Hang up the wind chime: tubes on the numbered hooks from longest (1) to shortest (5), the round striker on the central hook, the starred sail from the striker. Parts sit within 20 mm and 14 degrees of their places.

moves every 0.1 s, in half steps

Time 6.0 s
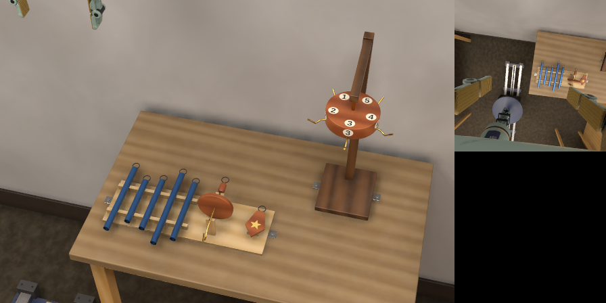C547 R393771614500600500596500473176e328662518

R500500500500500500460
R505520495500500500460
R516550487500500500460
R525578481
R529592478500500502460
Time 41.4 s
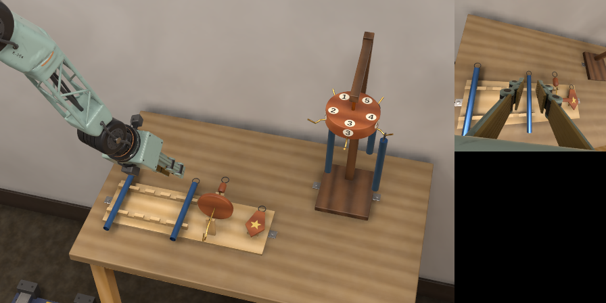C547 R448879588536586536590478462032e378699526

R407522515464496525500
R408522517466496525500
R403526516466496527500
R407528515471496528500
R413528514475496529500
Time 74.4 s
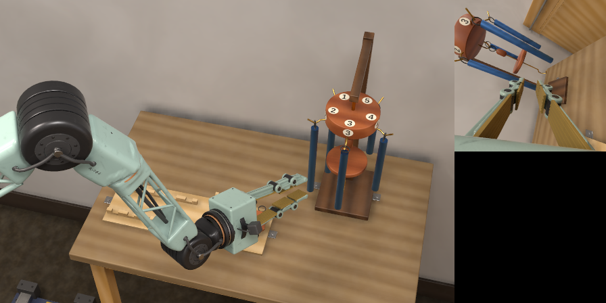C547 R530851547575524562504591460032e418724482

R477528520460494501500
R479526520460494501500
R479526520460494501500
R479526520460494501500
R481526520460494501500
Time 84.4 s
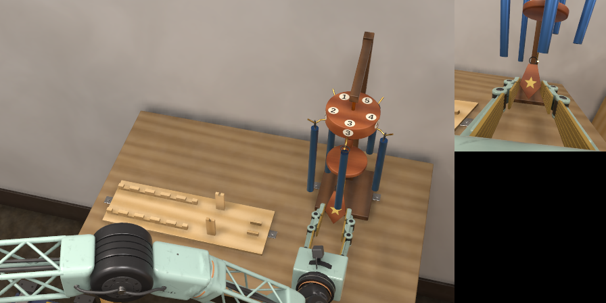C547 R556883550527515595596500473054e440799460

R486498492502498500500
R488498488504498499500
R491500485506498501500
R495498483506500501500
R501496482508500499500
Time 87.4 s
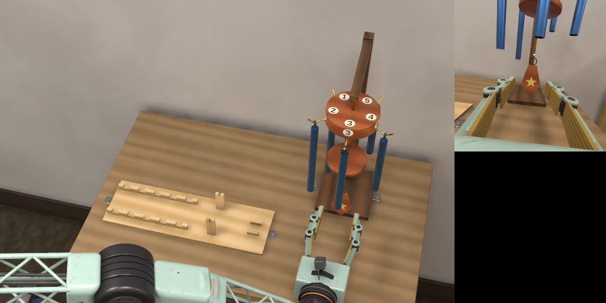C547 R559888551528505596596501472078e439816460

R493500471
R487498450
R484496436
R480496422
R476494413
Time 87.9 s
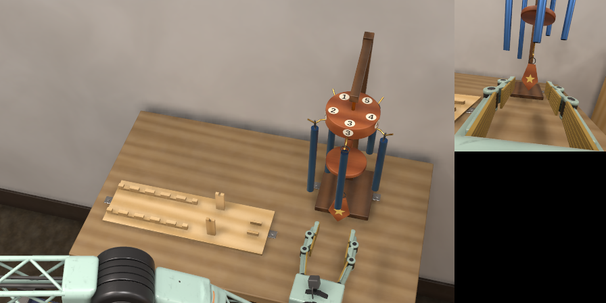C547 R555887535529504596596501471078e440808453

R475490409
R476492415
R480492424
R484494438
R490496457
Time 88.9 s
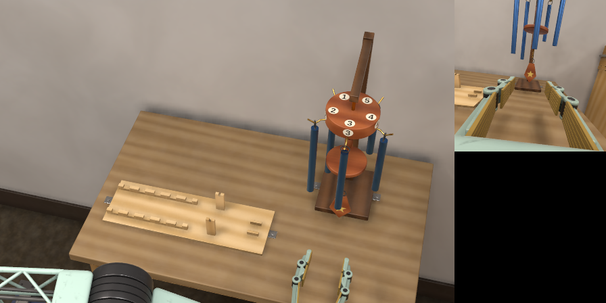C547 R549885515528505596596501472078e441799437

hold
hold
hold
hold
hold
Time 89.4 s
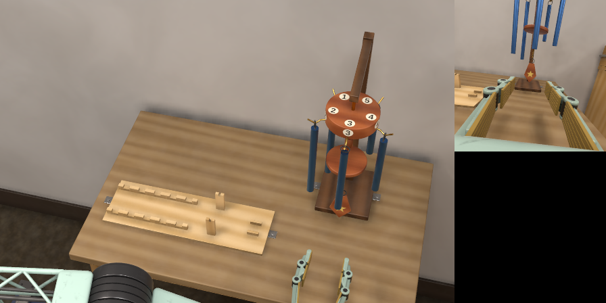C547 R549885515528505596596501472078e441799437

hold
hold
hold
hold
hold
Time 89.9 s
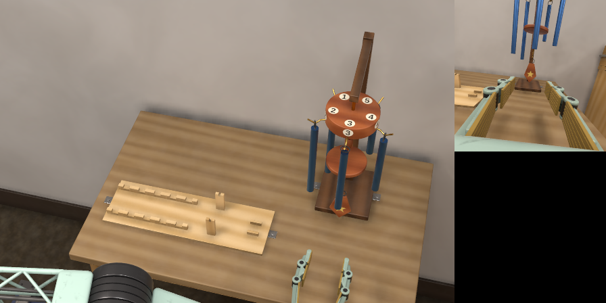C547 R549885515528505596596501472078e441799437

hold
hold
hold
hold
hold
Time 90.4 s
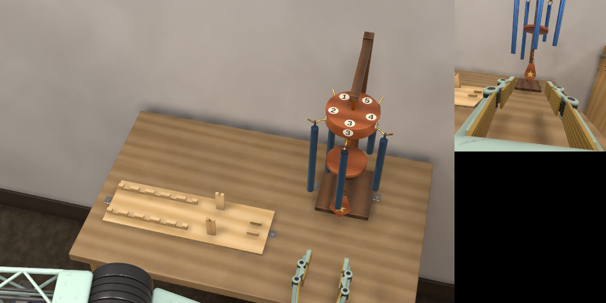C547 R549885515528505596596501472078e441799437

hold
hold
hold
hold
hold
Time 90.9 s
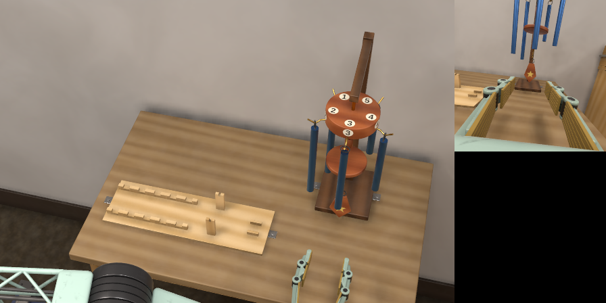C547 R549885515528505596596501472078e441799437

done
